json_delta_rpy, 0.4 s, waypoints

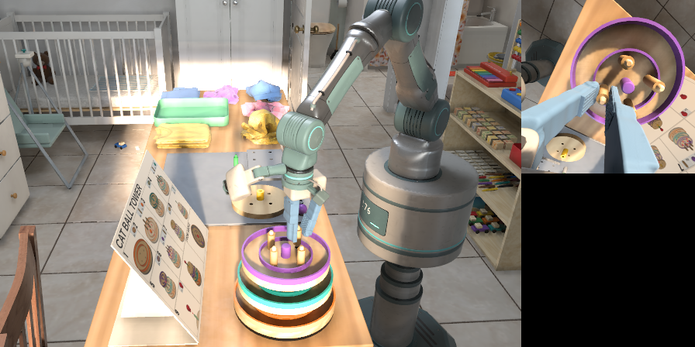R 559 256 179, 1 -1 -100, 100 1 1, 16. Base. Camera 977 1077 823, -33 -82 -47, -93 37 1

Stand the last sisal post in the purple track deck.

{"arm": {"position": {"x": -0.3, "y": 0.0, "z": -10.0}, "grip": 0.13}}
